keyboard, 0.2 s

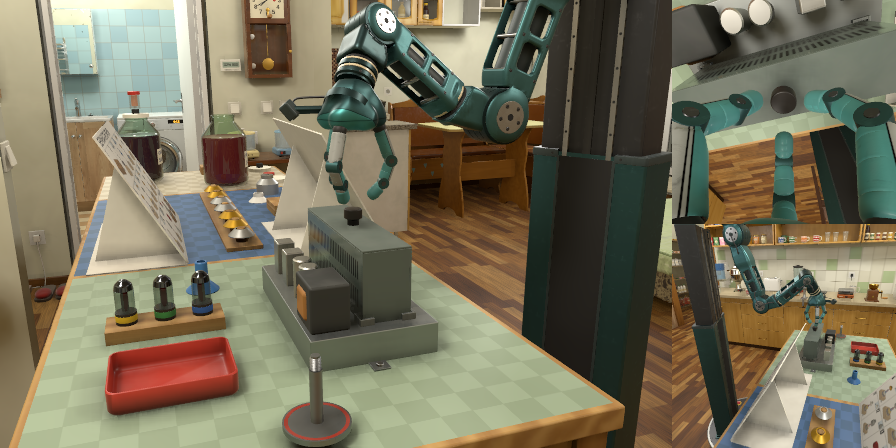R 22 173 865, 0 100 0, 46 0 89, 43, tips 0 -30 152, 25 15 153, -26 15 153. Base. Camera 1215, 0 25 97, 100 2 0

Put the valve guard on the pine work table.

> d1 f22 s1 x25 thumb 0 13 -5 index -16 -9 -8 middle 16 -9 -8
